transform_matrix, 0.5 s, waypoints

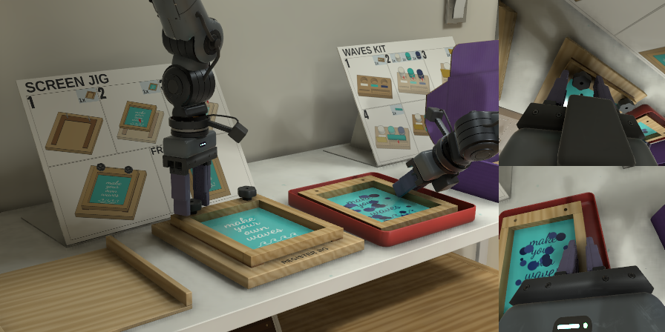R 462 -241 36, 76 8 -64, 11 -99 1, 19. L 517 184 57, 0 1 -100, 55 -84 -1, 50. Base. Camera -548 622 450, 85 -44 -27, -46 -89 -1
right matrix: 0.636 0.106 0.764 0.462 0.072 -0.994 0.078 -0.241 0.768 0.006 -0.640 0.036; gripper: 0.019
left matrix: 0.838 0.546 -0.004 0.517 0.546 -0.838 0.006 0.184 0.000 -0.007 -1.000 0.057; gripper: 0.050
base: 0.000 0.000 0.000

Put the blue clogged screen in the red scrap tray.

right matrix: 0.637 0.106 0.764 0.461 0.069 -0.994 0.081 -0.241 0.768 0.001 -0.641 0.026; gripper: 0.000
left matrix: 0.837 0.547 -0.003 0.498 0.547 -0.837 0.004 0.195 0.000 -0.005 -1.000 0.119
